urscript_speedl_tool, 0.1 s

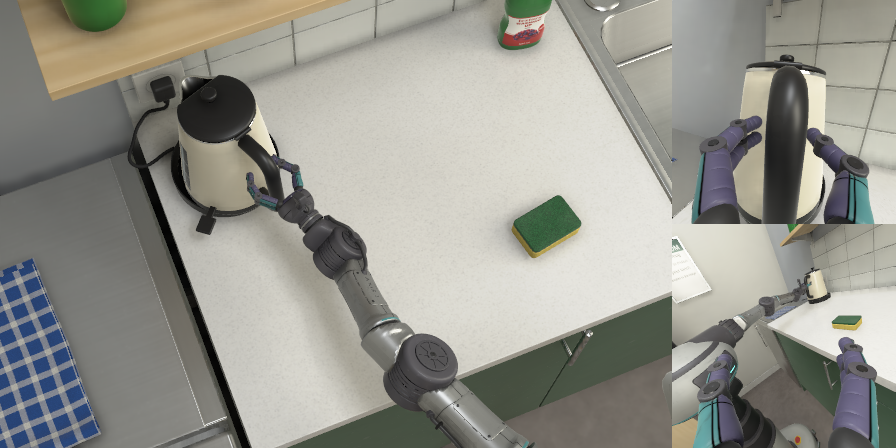R 660 1468 476, -99 7 12, 13 29 95, 83, tips 0 -50 96, 8 49 97, -8 49 97. L -122 1514 757, -67 -14 73, 74 2 68, 36, tips 0 24 96, 8 -23 97, -8 -23 97. Camera 2589, -1 91 40, 100 1 0

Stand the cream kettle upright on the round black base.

speedl(in_tool([0.000, 0.000, 0.000, 0.00, 0.00, 0.00]), a=5) # right
rq_move(0) # right
set_thumb([0.000, 0.000, 0.000]) # right
set_index([0.000, 0.000, 0.000]) # right
set_middle([0.000, 0.000, 0.000]) # right
speedl(in_tool([0.000, 0.000, 0.000, 0.00, 0.00, 0.00]), a=5) # left
rq_move(172) # left
set_thumb([0.000, -0.014, 0.000]) # left
set_index([0.000, 0.013, 0.000]) # left
set_middle([0.000, 0.013, 0.000]) # left
